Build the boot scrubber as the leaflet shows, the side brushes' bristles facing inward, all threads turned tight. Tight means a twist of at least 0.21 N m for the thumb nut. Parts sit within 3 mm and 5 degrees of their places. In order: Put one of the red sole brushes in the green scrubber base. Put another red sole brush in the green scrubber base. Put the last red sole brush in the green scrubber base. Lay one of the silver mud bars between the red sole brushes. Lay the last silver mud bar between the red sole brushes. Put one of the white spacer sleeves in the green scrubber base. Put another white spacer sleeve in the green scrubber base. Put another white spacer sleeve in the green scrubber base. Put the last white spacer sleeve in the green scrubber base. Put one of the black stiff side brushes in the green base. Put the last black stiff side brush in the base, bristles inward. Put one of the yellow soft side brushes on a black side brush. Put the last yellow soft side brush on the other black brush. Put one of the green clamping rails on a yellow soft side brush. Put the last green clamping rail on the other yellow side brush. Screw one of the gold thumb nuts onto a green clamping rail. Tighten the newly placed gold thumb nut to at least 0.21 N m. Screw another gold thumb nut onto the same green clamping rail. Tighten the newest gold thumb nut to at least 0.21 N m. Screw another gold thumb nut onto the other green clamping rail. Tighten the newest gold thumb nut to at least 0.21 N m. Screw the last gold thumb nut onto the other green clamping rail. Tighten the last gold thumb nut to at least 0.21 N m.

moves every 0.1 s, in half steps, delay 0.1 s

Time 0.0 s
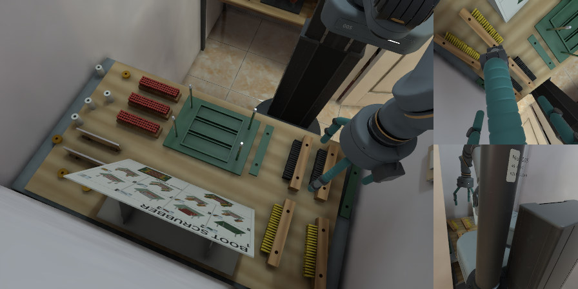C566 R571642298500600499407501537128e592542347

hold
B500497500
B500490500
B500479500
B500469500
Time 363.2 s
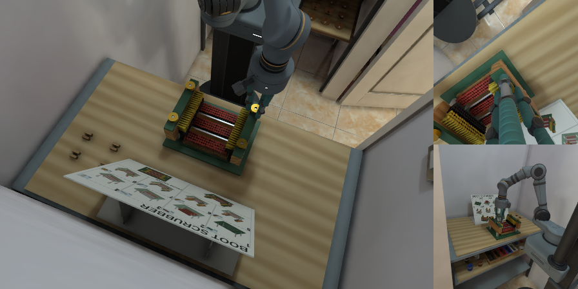C566 R536669354500600500597500474028e516567401

R500500500500508500493
R500500500500548500500
R500500500500588500500
R500500500500606500500
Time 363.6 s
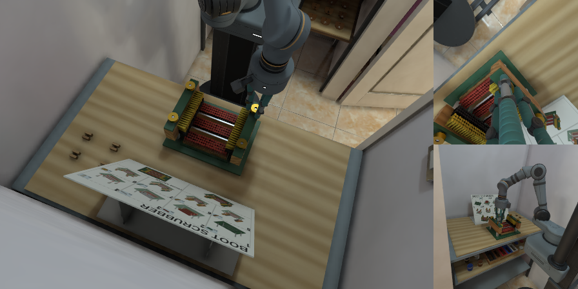C566 R536669354500600500582500443027e516566401

R500500500499608502500
R500500500499608502500
R500500500499610502500
R500500500499610502500
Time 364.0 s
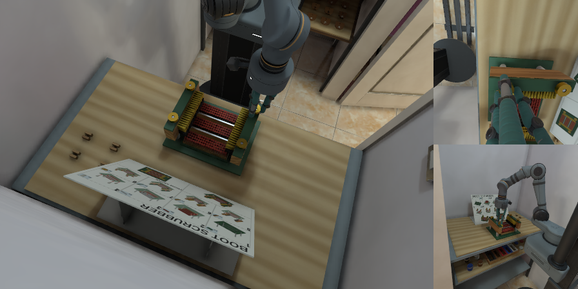C566 R536669354500600501523501403027e517566401

R501500498499608502500
R501500498499608502500
R501500498499610502500
R501500498499610502500
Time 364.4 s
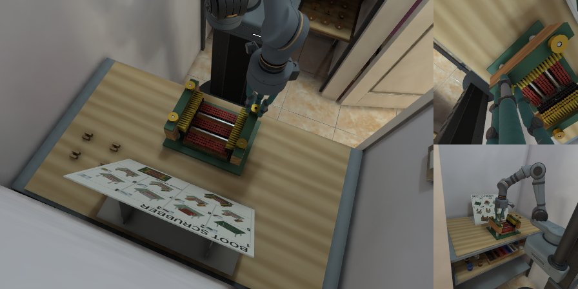C566 R536670355500600501435501424027e519565401

R501500498499608502500
R501500498499608502500
R501500498499610502500
R501500498499610502500
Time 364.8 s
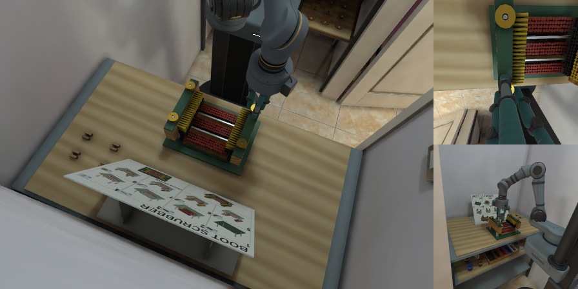C566 R536670355501600500400501498027e521565402

R501500498499608502500
R501500498499608502500
R501500498499608502500
R501500498499610502500
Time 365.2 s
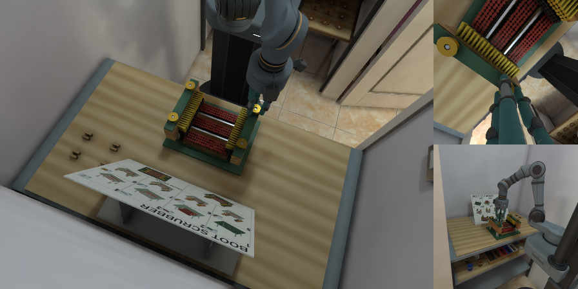C566 R536670355501600500424501565027e524564403

R501500498499610502500
R499500497501610503500
R499500497501608503500
R499500497499608502500
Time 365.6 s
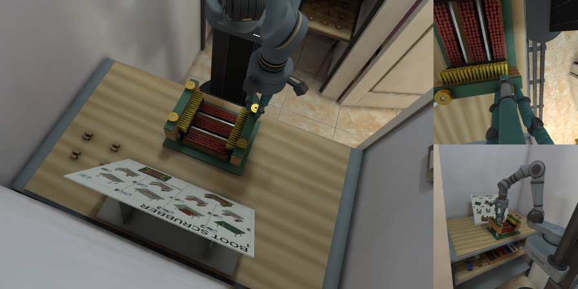C566 R536670354501600500497500600027e528564403

R500500500499608502500
R500500500501608503500
R500500500501610503500
R500500500501610503500
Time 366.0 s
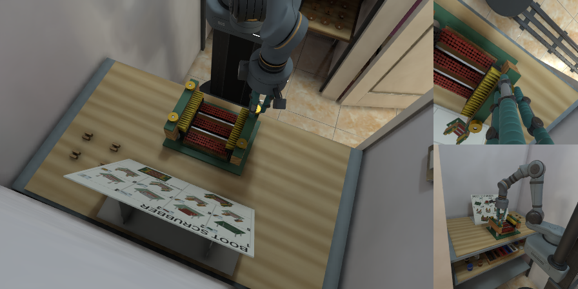C566 R536670354501600500572499570027e531564404

R500500500501602503500
R500500500501562503500
R500500500501520503500
hold
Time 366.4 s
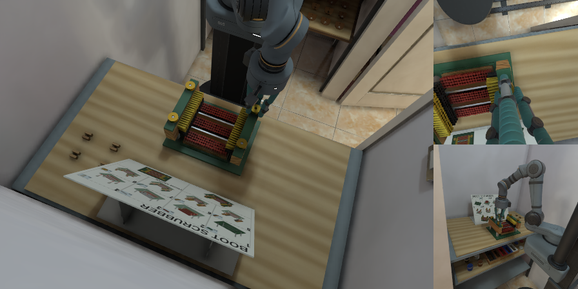C566 R536670354500600500598500518027e534564404

hold
R500500500500500500510
R500500500500500500508
hold
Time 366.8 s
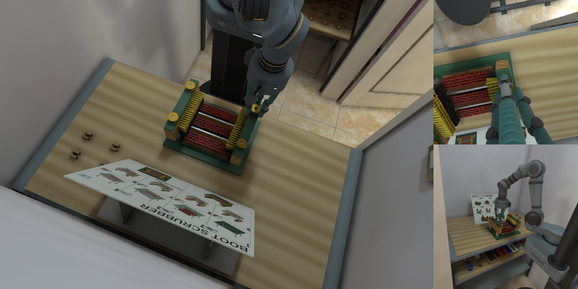C566 R536670354500600499599500517031e534564404

hold
R500500500502492501500
R500500500502456501500e487502499
R500500500500416500500
